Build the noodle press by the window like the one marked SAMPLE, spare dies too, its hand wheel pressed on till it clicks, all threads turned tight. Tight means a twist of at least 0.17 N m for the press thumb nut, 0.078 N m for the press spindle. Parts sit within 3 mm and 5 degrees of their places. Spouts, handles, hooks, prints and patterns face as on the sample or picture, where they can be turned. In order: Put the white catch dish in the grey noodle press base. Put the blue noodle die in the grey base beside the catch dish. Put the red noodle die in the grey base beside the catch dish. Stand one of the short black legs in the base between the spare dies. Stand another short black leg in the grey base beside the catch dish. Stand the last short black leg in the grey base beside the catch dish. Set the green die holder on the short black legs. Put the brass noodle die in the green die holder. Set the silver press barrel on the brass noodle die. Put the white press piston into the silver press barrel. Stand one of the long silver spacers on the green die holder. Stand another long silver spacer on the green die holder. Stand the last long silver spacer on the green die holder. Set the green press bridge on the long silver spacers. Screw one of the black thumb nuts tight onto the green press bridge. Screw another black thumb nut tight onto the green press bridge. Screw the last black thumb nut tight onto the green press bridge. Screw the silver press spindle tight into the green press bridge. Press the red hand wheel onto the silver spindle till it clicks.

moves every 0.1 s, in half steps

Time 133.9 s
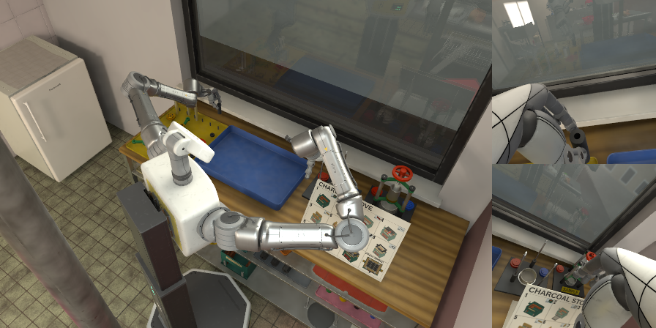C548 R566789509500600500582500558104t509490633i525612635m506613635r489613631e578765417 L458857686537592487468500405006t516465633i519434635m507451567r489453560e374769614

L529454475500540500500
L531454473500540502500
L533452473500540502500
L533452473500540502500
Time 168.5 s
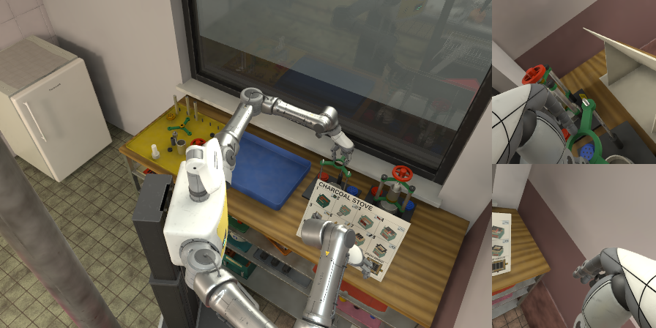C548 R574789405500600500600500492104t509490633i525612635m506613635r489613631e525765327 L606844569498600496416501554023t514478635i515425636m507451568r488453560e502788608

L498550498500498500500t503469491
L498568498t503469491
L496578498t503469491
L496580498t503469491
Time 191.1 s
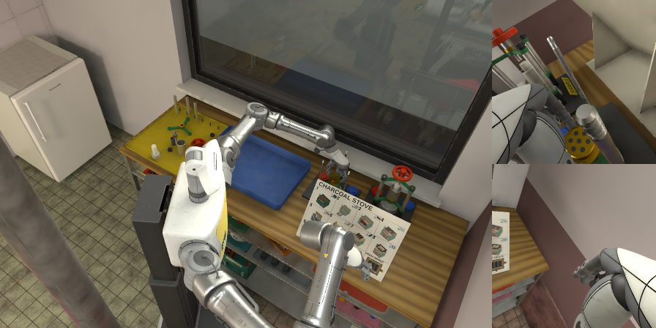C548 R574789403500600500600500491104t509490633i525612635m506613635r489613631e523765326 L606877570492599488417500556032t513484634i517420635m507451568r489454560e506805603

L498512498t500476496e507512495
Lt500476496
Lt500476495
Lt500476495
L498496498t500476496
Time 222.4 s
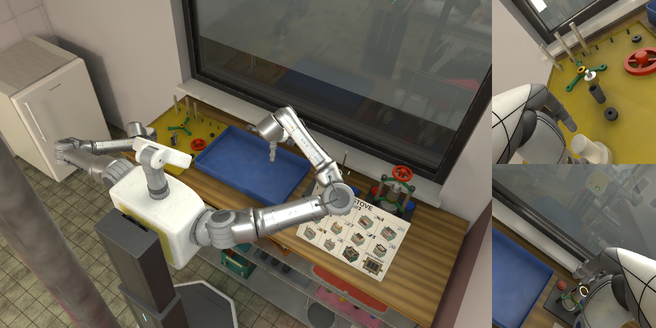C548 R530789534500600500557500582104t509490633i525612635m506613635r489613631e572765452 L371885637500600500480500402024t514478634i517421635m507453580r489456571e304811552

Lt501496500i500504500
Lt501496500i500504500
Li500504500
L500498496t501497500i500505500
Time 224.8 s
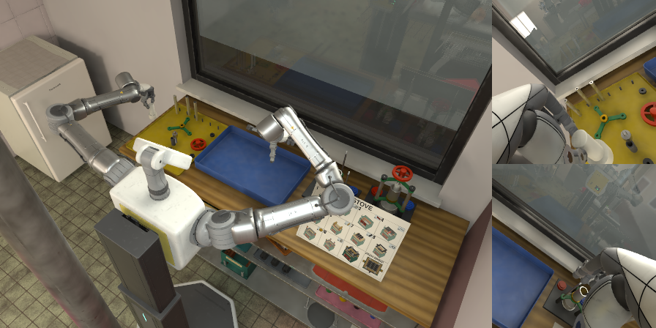C548 R530789534500600500557500582104t509490633i525612635m506613635r489613631e572765452 L374827653500600500459500409008t516466633i518433635m507452568r489454560e308771560

L502430514500506500500t501479493
L501452508t501479493
L502476502t501479493
Lt501479493
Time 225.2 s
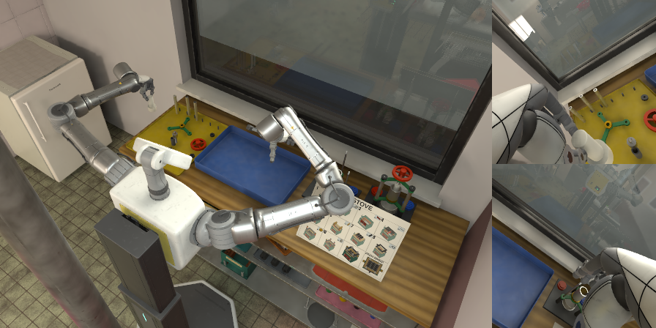C548 R530789534500600500557500582104t509490633i525612635m506613635r489613631e572765452 L374817656500600499457500410008t516466633i518433635m507451568r489454560e310771562

Lt501479493
Lt501479493
Lt501479493
Lt501479493
Lt501479493
Lt501479493
Lt502479493
Lt502479493
Lt502479493
Lt502479493
Lt502479493 B500499497
Lt502479493 B501497487
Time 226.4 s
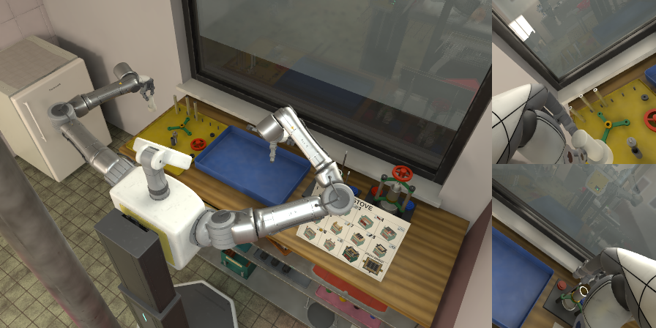C548 R530789533500600500557500582104t509490633i525612635m506613635r489613631e572765451 L375817656500600500457500410008t516466633i518433635m507451568r489454560e310771563

Lt502479493 B502493472
Lt502479493 B503490457
Lt502479493 B504487445
Lt502479493 B504485435
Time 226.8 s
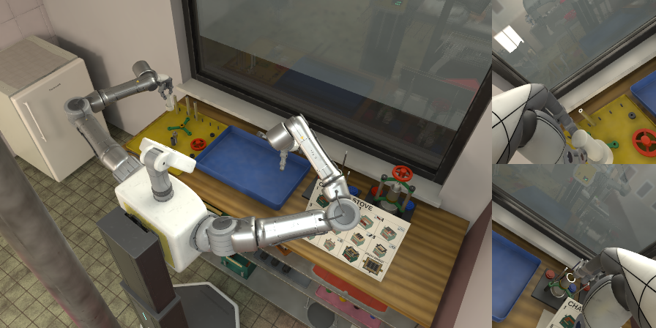C548 R543789519500600499566500575104t509490633i525612635m506613635r489613631e575765432 L403817659500600499446500416008t516466633i518433635m507451568r489454560e328771573

Lt502479493 B504483429
Lt502479493 B505482425
Lt502479493 B505482426
Lt502479493 B504483429
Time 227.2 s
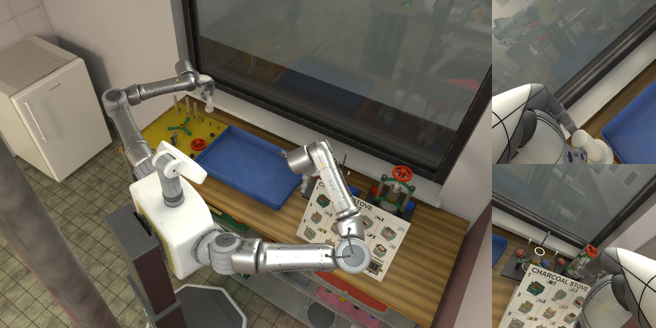C548 R562789487500600500580500559104t509490633i525612635m506613635r489613631e575765396 L455817654500600500430499429008t516466633i518433635m507451568r489454560e363771586

Lt502479493 B504485435
Lt502479493 B504488445
Lt502479493 B503490458
Lt502479493 B501493473
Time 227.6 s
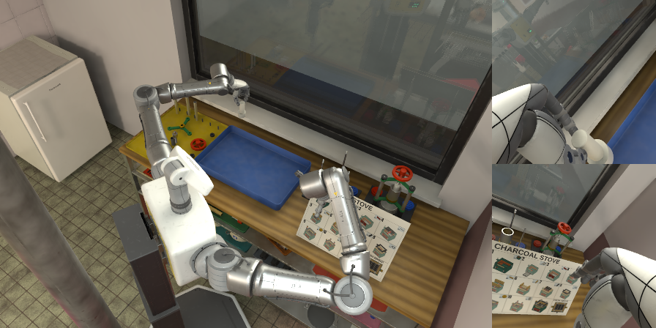C548 R572789461500600500589500545104t509490633i525612635m506613635r489613631e570765369 L494817643499600500419499441008t516466633i518433635m507451568r489454560e392771592

Lt502479493 B501497487
Lt502480493 B501499490
Lt502479493 B503497482
Lt502479493 B506495467
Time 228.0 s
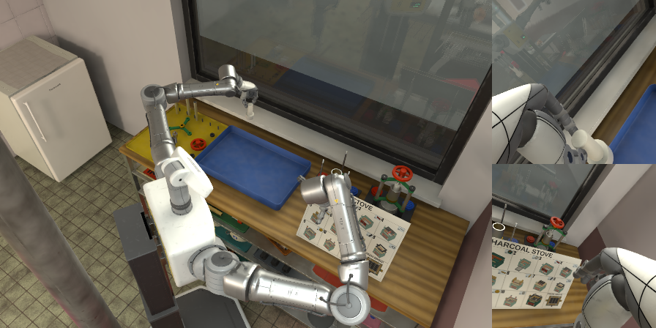C548 R573789455500600500591500541104t509490633i525612635m506613635r489613631e567765362 L503817640500600499416500445008t516466633i518433635m507451568r489454560e400771592

Lt502479493 B509492453
Lt502479493 B511490441
Lt502479493 B512488433
Lt502479493 B512488428
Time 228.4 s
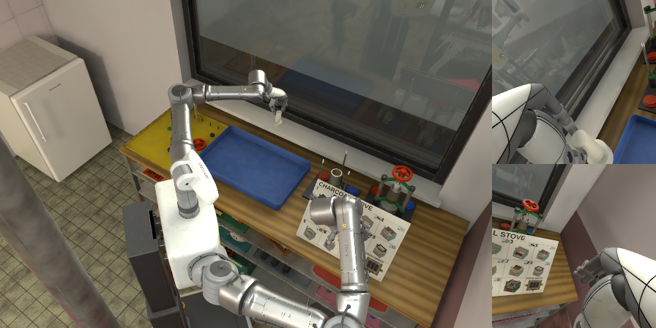C548 R580789429499600500597501526104t509490633i525612635m506613635r489613631e558766339 L542817623500600500409499460008t516466633i518433635m507451568r489454560e431772594

Lt502479493 B512487425
Lt502479493 B512488426
Lt502479493 B512489431
Lt502479493 B511490439
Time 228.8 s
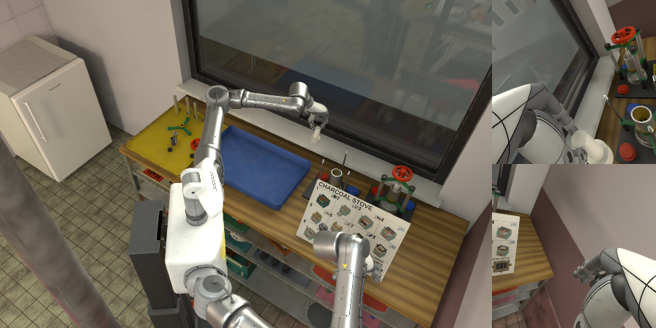C548 R581789396500600500600500505104t509490633i525612635m506613635r489613631e541765313 L584817594499600500402499480008t516466633i518433635m507451568r489454560e470771589

Lt502479493 B509491448
Lt502480493 B506493461
Lt502480493 B504496475
Lt502479493
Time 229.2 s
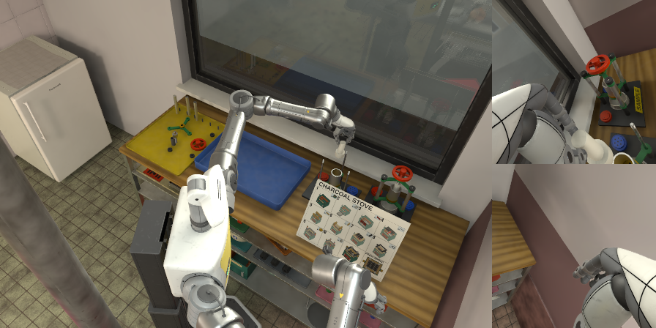C548 R578789376500600500600500493104t509490633i525612635m506613635r489613631e529765299 L606817572499600500400499492008t516466633i518433635m507451568r489454560e492771581

Lt502479493
Lt502479493
Lt502479493
Lt502479493
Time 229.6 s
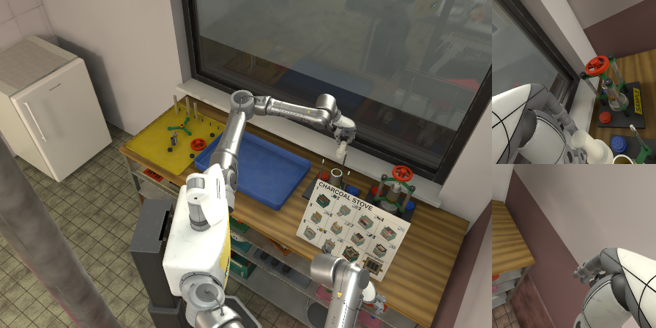C548 R578789377500600500600500492104t509490633i525612635m506613635r489613631e529765299 L606817573500600500400500492008t516466633i518433635m507451568r489454560e492771581

Lt502479493
Lt502479493
Lt502479493
Lt502479493
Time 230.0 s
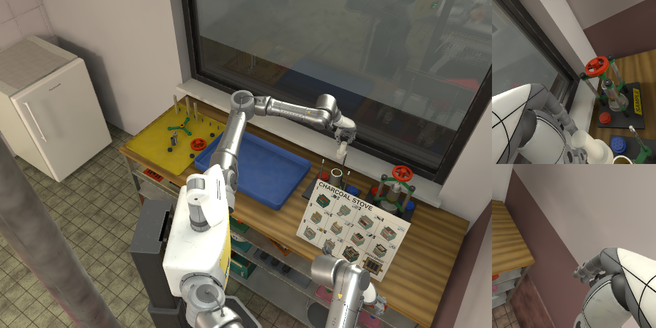C548 R578789376500600500600500492104t509490633i525612635m506613635r489613631e529765299 L606817572500600500400500492008t516466633i518433635m507451568r489454560e492771581

Lt502479493
Lt502479493
L496506496t502479493
L497522494t502479493
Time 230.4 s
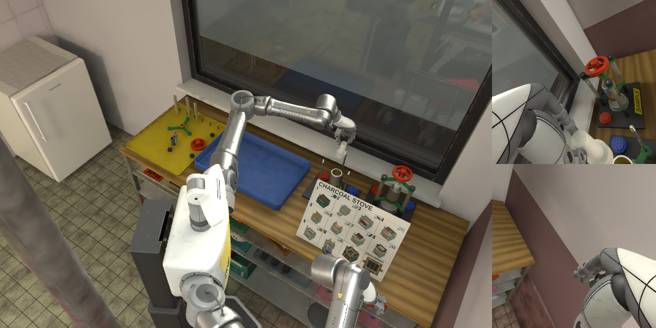C548 R578789377500600500600500492104t509490633i525612635m506613635r489613631e529765299 L606818572500600500400500492008t516466633i518433635m507451568r489454560e492772581

L495544493t503479493
L495566491t503479493
L495578491t503480493
L495578489500502498500t503480493
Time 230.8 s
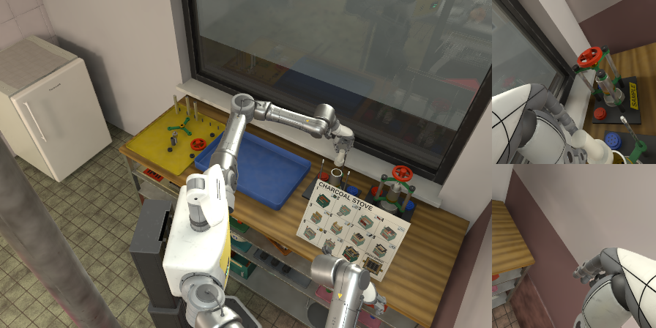C548 R578789377500600500600500492104t509490633i525612635m506613635r489613631e529765299 L606831571499600500400499492008t516466633i518433635m507451568r489454560e492777582

L497562492t503479493
L497546494t503479493
L496524498t503480493
L496508498t503480493
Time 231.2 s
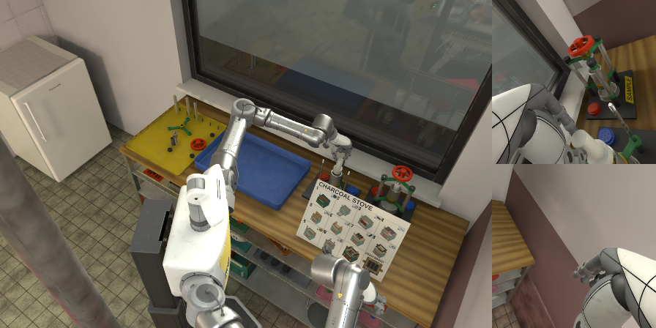C548 R578789377500600500600500492104t509490633i525612635m506613635r489613631e529765299 L606842570500600500400500493008t516466633i518433635m507451568r489454560e492783583

Lt503480493
L496496498t503479493
Lt503480493
L496500502t503480493
